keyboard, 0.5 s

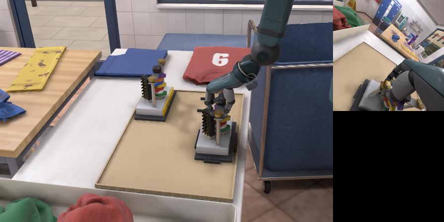R 119 641 1041, -4 100 -1, -90 -3 43, 8, tips 11 30 124, 17 62 125, 7 45 63. Base. Camera 805, -3 52 86, 100 5 0

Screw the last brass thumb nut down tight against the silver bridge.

> z8 thumb -16 -51 23 index -6 44 20 middle 0 -1 1 B 0 0 -0.1
